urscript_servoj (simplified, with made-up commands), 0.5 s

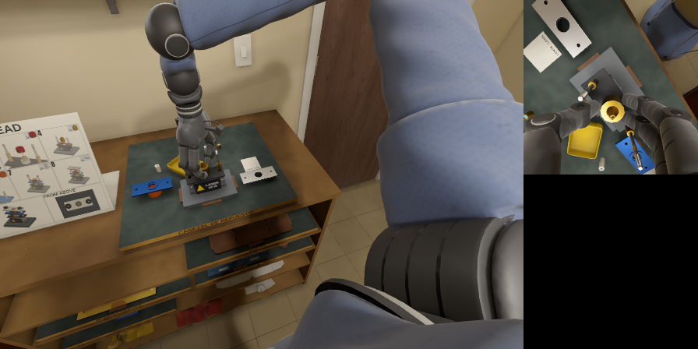R joints 123 40 -119 123 -71 17 45, 640 -200 123, 0 0 -100, -56 83 0, 32, tips 0 -28 176, 15 26 179, -15 27 178. Torso joints 628. Base. Camera 123 -53 587, 58 -41 -70, -57 -82 0
servoj([2.1404, 0.6970, -2.0745, 2.1450, -1.2469, 0.2901, 0.7859])
rq_move(201)
set_thumb([0.000, -0.028, 0.176])
set_index([0.015, 0.026, 0.179])
set_middle([-0.015, 0.027, 0.178])
set_torso([0.628])
set_base([0.000, 0.000, 0.0000])

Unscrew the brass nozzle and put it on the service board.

servoj([2.1378, 0.6984, -2.0723, 2.1422, -1.2467, 0.2941, 0.8053])
rq_move(219)
set_thumb([0.000, -0.023, 0.176])
set_index([0.015, 0.021, 0.178])
set_middle([-0.015, 0.021, 0.177])
set_base([0.000, 0.000, -0.0004])
